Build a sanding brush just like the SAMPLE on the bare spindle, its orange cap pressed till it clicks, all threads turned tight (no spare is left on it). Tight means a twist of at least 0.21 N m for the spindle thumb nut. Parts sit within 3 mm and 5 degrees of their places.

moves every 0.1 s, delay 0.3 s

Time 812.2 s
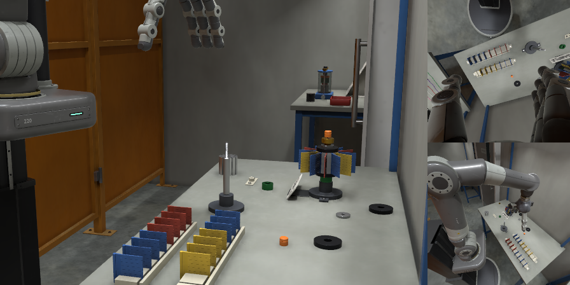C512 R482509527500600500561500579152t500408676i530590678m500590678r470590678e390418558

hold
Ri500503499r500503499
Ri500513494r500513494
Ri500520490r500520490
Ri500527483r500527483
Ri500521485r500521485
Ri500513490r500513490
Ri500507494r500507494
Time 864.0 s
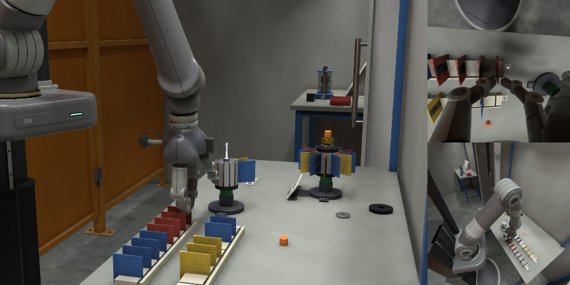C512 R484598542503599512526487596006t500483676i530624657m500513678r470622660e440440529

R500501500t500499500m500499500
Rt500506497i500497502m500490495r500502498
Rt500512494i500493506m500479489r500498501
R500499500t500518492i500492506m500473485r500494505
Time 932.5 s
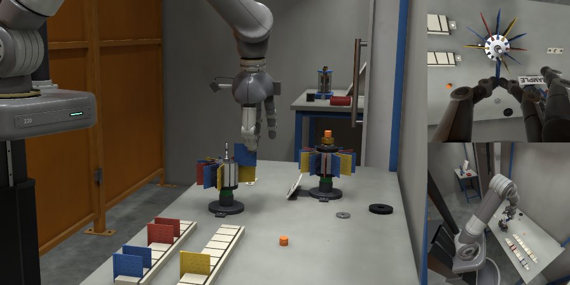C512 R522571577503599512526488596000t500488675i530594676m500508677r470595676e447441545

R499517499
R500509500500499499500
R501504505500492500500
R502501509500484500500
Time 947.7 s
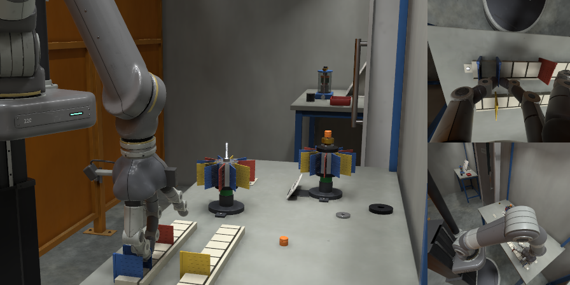C512 R469600485503599513525487596000t500487676i530620661m500510679r470625657e419447497

R500499500i500493505r500492506
R500493500t500517492i500493505r500492506
R500485500i500492505r500492505
R500474501i500492505r500492505
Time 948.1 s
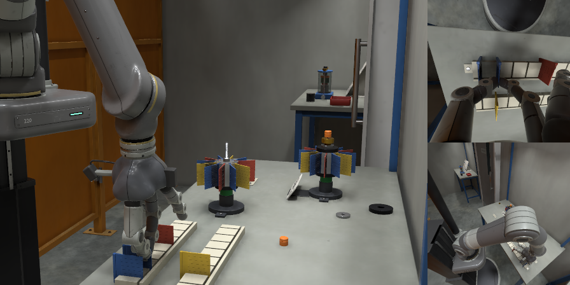C512 R469600485503599513525487596000t500488675i530617664m500508678r470617663e419447497

R502465505i500492505r500492505
R508461515i500492504r500493504
R516463526i500494503r500493504
R522471536i500495502r500493504
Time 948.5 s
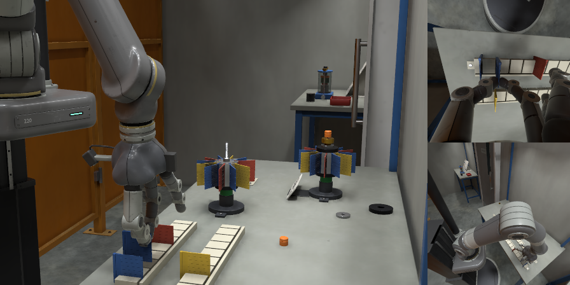C512 R469591485504599512525487596000t500489675i530607670m500508678r470608669e416443501

R525479542i500495502r500494503
R527485545501499501500i500495502r500494503
R527489546
R528492546500499500500
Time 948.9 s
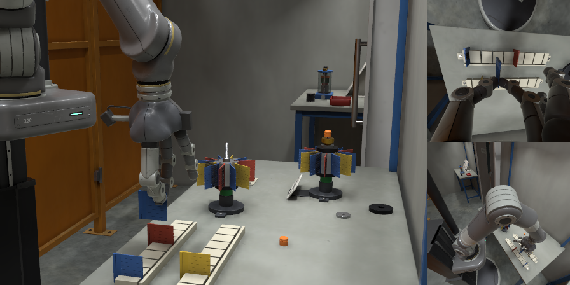C512 R476576498504599512525487596000t500489675i530599674m500508678r470599674e413434513

R527493546
R527493547
R528493547
R528494547501499500500
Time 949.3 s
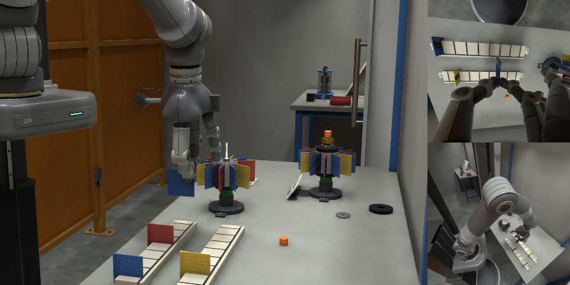C512 R489572518503599512524488596000t500489675i530595676m500508678r470595676e419431522

R528494547
R527494546
R527493546
R528493546
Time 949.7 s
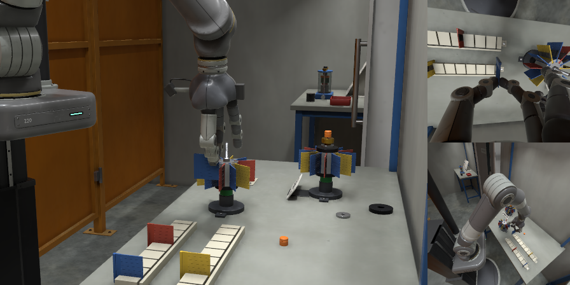C512 R501569540502599512524487596000t500489675i530595676m500508678r470594676e426432528

R527494546500499500500
R526495544
R523497540
R517501529
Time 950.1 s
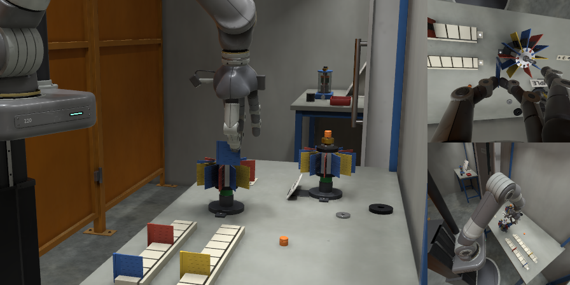C512 R513566561502599512523488596000t500489675i530595676m500508678r470594676e435435535

R510506517
R504505507
hold
hold
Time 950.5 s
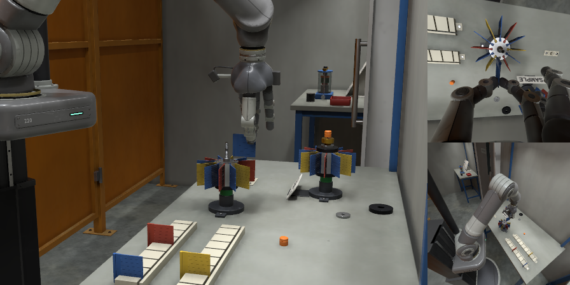C512 R522565576501599512523488597000t500489675i530595676m500508678r470594676e444439542

hold
hold
R500504500
R500507500
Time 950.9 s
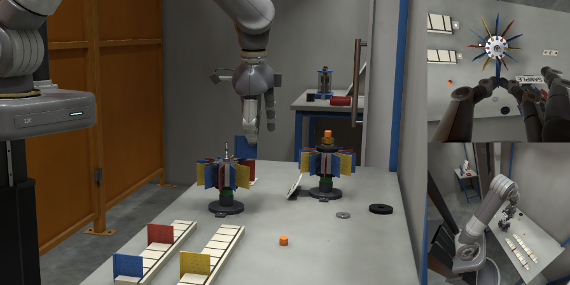C512 R522566577502599512523488597000t500489675i530595676m500508678r470594676e445440542

R500508500
R500507500
R499506500
R499505500
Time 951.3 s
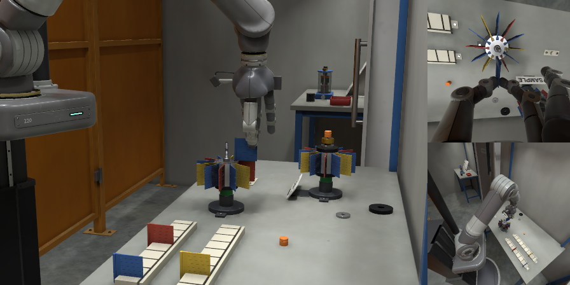C512 R523568577502599512523487597000t500489675i530595676m500508678r470594676e446441542

R500503500
hold
hold
hold
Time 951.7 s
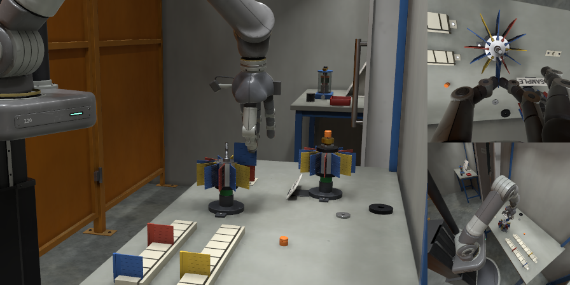C512 R522571577502599512523487597000t500489675i530595676m500508678r470594676e447442542

R500509499
R500519499e509508502
R500524500e511510502
R500523501e511510500
R500517500e508508500
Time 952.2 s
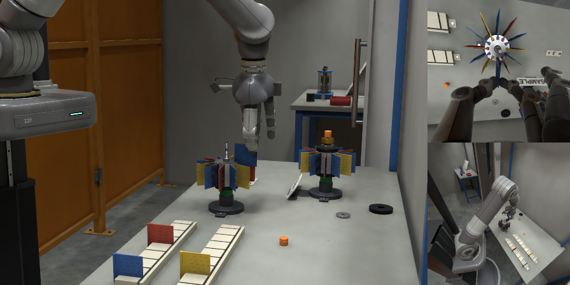C512 R522573577502599512523487597000t500489675i530595676m500508678r470594676e448443542

R500510500t500513494m500478489e504504500
Rt500504498m500492497e501501500
Rt500499500m500501500
R500499500t500498500m500502500
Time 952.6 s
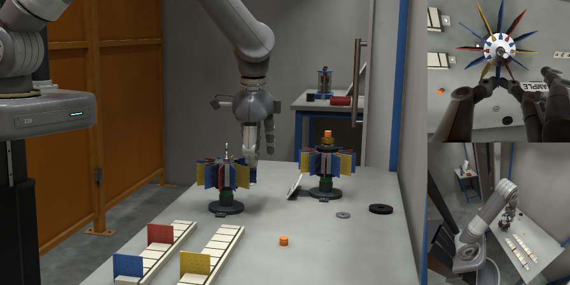C512 R522582577502599512523488597000t500489675i530595676m500508678r470594676e453447542

Rt500497500m500503500
Rt500497500m500503500
hold
R500498500i500512494m500503500r500513494
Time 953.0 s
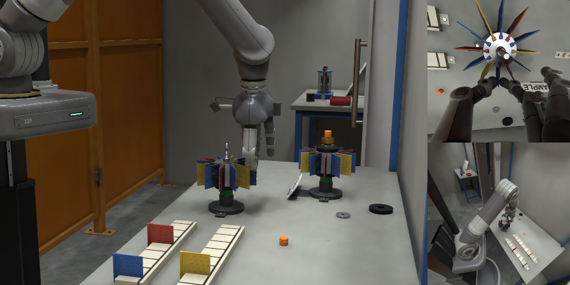C512 R523583577502599512523487597001t500486675i530595676m500511678r470594676e453447542

R499489500i500517491r500520489
R499480500t500499500i500517490r500522486
R500473500i500516489r500515490
R500472500i500513490r500511492
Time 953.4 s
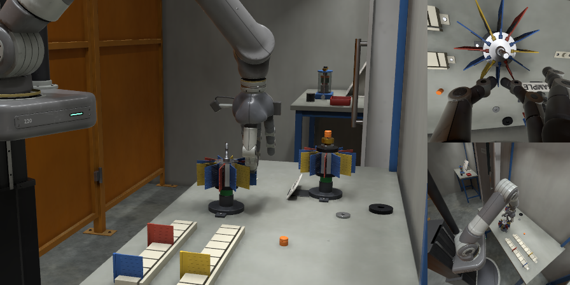C512 R523582577502599512523487597007t500484675i530601673m500514678r470602673e453447542

R500478500i500509493r500506495
R500485500i500505496r500503497
R500492500r500503497
Ri500501499
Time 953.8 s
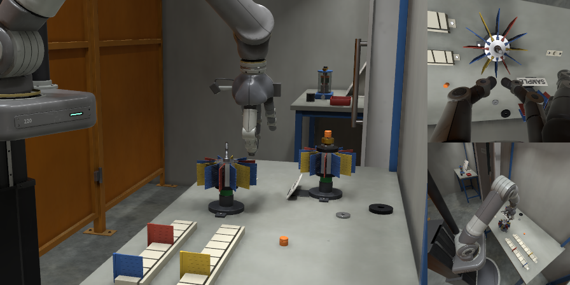C512 R522571577502599512523487597008t500483675i530621660m500515678r470622659e448442543

hold
Rr500505496
hold
Rr500502498 B500500503
B500500508
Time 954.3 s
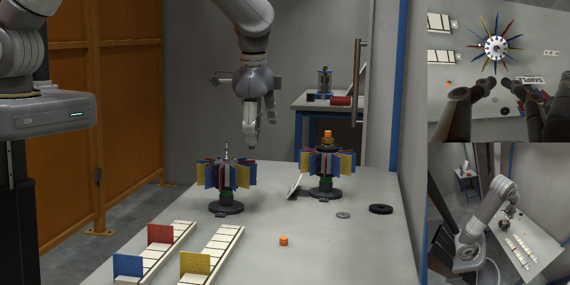C512 R522568577502599512523487597008t500483675i530624657m500515678r470622660e446440543

R500500500 B500500515
B500500521
R500500501 B500500526
R500500501500499500500 B500500531
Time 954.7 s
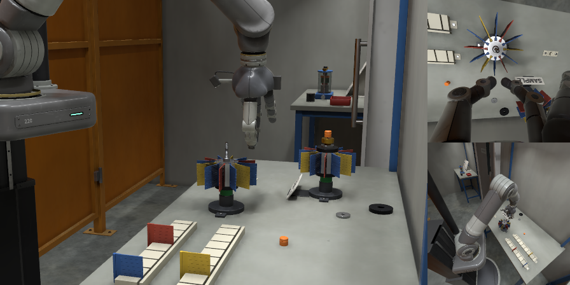C512 R522568579502599513522487597008t500483675i530625657m500515678r470625657e446440544

B500500537
B500500542
B500500547
B500500552
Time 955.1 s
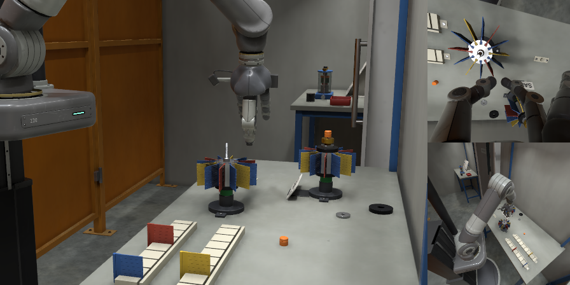C512 R521568591501599513514487598008t500483675i530625657m500515678r470625657e448441549

B500500557
R499500501 B500500560
B500500564
B500500568
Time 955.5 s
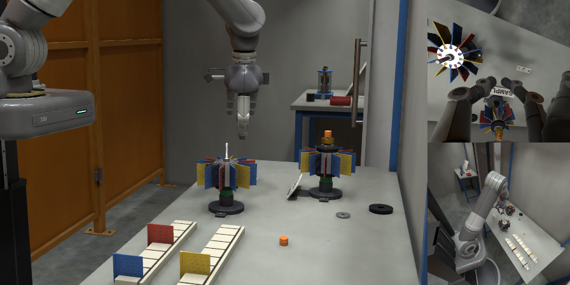C512 R516568612499599513499487599008t500483675i530625657m500515678r470625657e450441560

B500500572
B500500574
B500500576
B500500579
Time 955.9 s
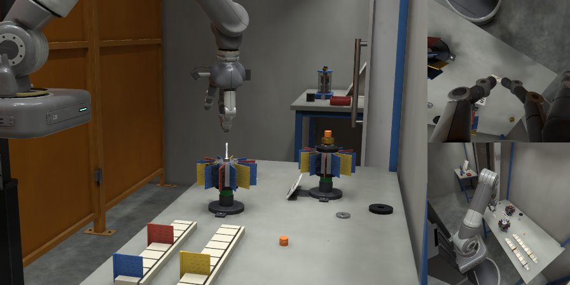C512 R505568639496599512479487597008t500483675i530625657m500515678r470625657e450441575

B500500580
B500500582
B500500583
B500500584
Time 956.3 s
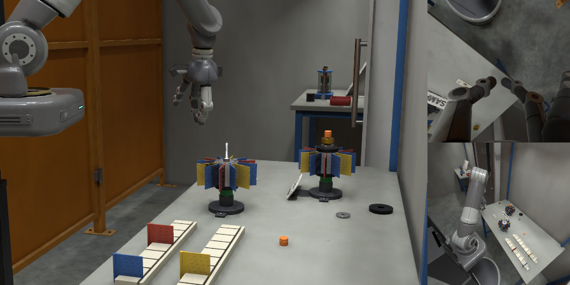C512 R484568668494599511457487589008t500483675i530625657m500515678r470625657e446441593

B500500584
B500500583
B500500582
B500500582
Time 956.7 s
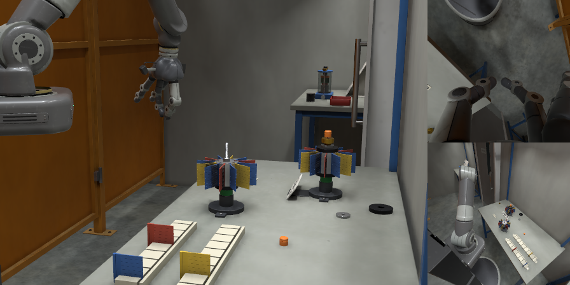C512 R455568693491599509436487576008t500483675i530625657m500515678r470625657e437441611

B500500580
B500500578
B500500576
B500500573
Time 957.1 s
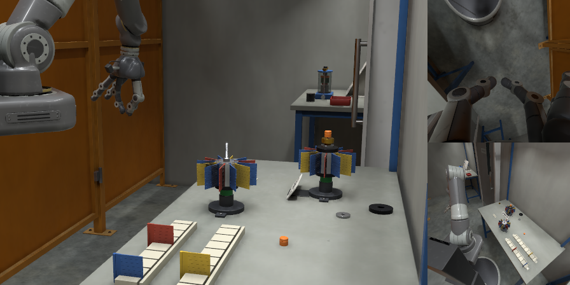C512 R420568709489599506419487557008t500483675i530625657m500515678r470625657e424441625

B500500570
B500500567
B500500563
B500500558
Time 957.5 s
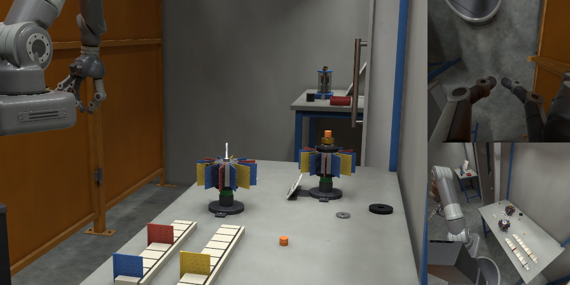C512 R386568716488599504408487536008t500483675i530625657m500515678r470625657e409441635

B500500554
B500500550
B500500545
R501500500 B500500540
